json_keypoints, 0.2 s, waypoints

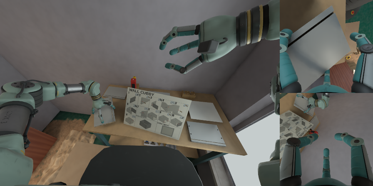R 407 -85 1377, 50 69 -52, 71 3 71, 50, tips 0 -33 146, 29 17 147, -29 17 147. L 488 288 881, -25 -11 -96, -93 -25 27, 142, tips 0 73 146, 80 -46 139, -80 -43 140. Base. Head 1 45. Camera 109 2 1501, 71 2 -71, 2 -100 0
{"right": {"points": [347.4, -168.1, 1439.7, 382.0, -85.9, 1352.2, 431.6, -84.0, 1401.7], "thumb": [0.0, -33.1, 146.4], "index": [28.6, 16.5, 146.8], "middle": [-28.6, 16.5, 146.8]}, "left": {"points": [517.6, 300.9, 996.5, 412.7, 267.5, 902.4, 563.5, 308.5, 859.4], "thumb": [0.0, 72.9, 146.5], "index": [79.5, -45.9, 139.4], "middle": [-80.2, -42.6, 140.1]}, "base": [0.0, 0.0, 0.000], "head": [0.023, 0.782]}

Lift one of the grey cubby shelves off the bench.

{"right": {"points": [346.9, -167.9, 1439.9, 381.9, -86.0, 1352.3, 431.5, -84.3, 1401.6], "thumb": [0.0, -32.6, 145.8], "index": [28.3, 17.0, 146.8], "middle": [-28.2, 17.0, 146.8]}, "left": {"points": [503.0, 312.7, 1005.0, 422.7, 246.4, 905.4, 552.7, 332.3, 871.2], "index": [12.5, -34.9, 144.4], "middle": [-10.0, -40.6, 142.2]}}
